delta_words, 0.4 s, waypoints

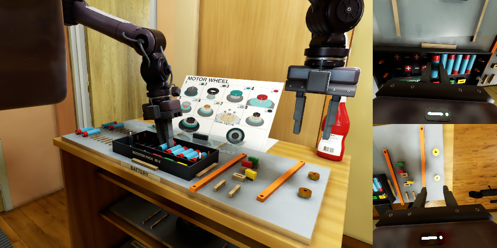R 249 123 436, 0 100 0, 81 0 -59, 40. L -50 233 639, 17 98 -13, 79 -21 -57, 17. Base. Camera 280, 1 26 96, 100 -3 0

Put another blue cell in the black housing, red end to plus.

R right 0 L up 3 tipaway 2 tipleft 3 open 15 B500500500
